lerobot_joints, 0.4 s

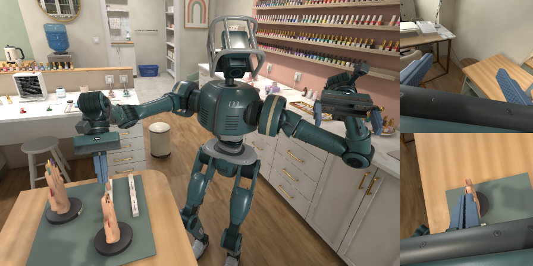R joints 85 19 -48 62 -109 90 -12, 650 -108 260, 37 40 -84, 74 -68 0, 1. L joints 18 75 46 131 -110 88 30, 377 423 444, 97 11 -23, 10 -99 -2, 110. Torso joints 383. Base. Camera 957 333 652, -79 -40 -46, -47 88 3
{"right_j1.pos": 84.7, "right_j2.pos": 19.4, "right_j3.pos": -48.0, "right_j4.pos": 62.2, "right_j5.pos": -108.6, "right_j6.pos": 89.9, "right_j7.pos": -11.9, "right_grip.pos": 1, "left_j1.pos": 17.6, "left_j2.pos": 74.7, "left_j3.pos": 46.2, "left_j4.pos": 131.3, "left_j5.pos": -110.3, "left_j6.pos": 88.0, "left_j7.pos": 30.1, "left_grip.pos": 100, "t1.pos": 382.5, "forward.pos": 0.0, "left.pos": 0.0, "turn_left.pos": 0.0}

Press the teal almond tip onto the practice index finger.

{"right_j1.pos": 85.8, "right_j2.pos": 14.9, "right_j3.pos": -49.4, "right_j4.pos": 54.9, "right_j5.pos": -109.8, "right_j6.pos": 86.9, "right_j7.pos": -14.2, "right_grip.pos": 0, "left_j1.pos": 17.6, "left_j2.pos": 74.6, "left_j3.pos": 46.2, "left_j4.pos": 131.3, "left_j5.pos": -110.3, "left_j6.pos": 88.0, "left_j7.pos": 30.0, "left_grip.pos": 100, "t1.pos": 382.5, "forward.pos": 0.1, "left.pos": 0.0, "turn_left.pos": 0.0}
